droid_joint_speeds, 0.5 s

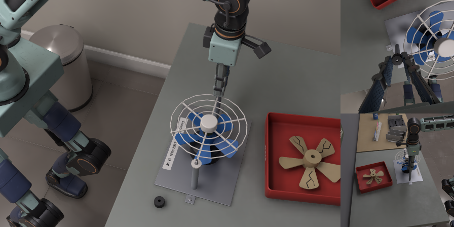R joints -46 42 -46 65 29 84 172, 574 218 147, 0 0 -100, 23 -97 0, 24. Torso joints 257. Base. Camera 822 -453 1018, -29 50 -82, 86 51 0

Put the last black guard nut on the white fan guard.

[0.01, -0.01, 0.00, -0.04, 0.00, 0.04, 0.01, 0.71, 0.000, 0.000, 0.000, 0.000]
